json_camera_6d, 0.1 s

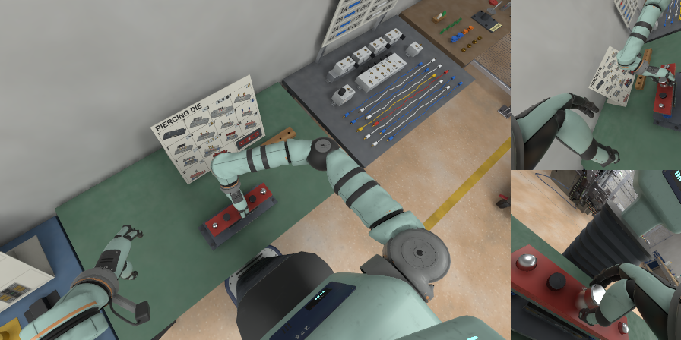R -55 130 851, -9 36 93, 44 85 -29, 36, tips 12 15 104, 21 63 105, 6 64 106. L -255 178 505, -8 36 93, 12 93 -35, 66, tips 12 0 104, 20 -79 105, 5 -79 105. Base. Camera 1844, 8 -36 -93
{"right": {"position": [-0.055, 0.130, 0.851], "rotation": [0.895, -0.380, 0.233, 0.437, 0.851, -0.290], "gripper": 0.036, "thumb": [0.012, 0.015, 0.104], "index": [0.021, 0.063, 0.105], "middle": [0.006, 0.064, 0.106]}, "left": {"position": [-0.255, 0.178, 0.505], "rotation": [0.990, -0.081, 0.118, 0.118, 0.930, -0.349], "gripper": 0.066, "thumb": [0.012, 0.000, 0.104], "index": [0.020, -0.079, 0.105], "middle": [0.005, -0.079, 0.105]}, "base": [0.000, 0.000, 0.000]}

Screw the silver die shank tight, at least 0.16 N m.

{"right": {"position": [-0.054, 0.131, 0.850], "rotation": [0.627, -0.707, 0.328, 0.774, 0.611, -0.163], "gripper": 0.037, "thumb": [0.012, 0.015, 0.104], "index": [0.021, 0.064, 0.105], "middle": [0.006, 0.064, 0.105]}, "left": {"position": [-0.255, 0.179, 0.504], "rotation": [0.990, -0.081, 0.118, 0.117, 0.930, -0.348], "gripper": 0.066, "thumb": [0.012, 0.000, 0.104], "index": [0.020, -0.079, 0.105], "middle": [0.005, -0.079, 0.105]}, "base": [0.000, 0.000, 0.000]}
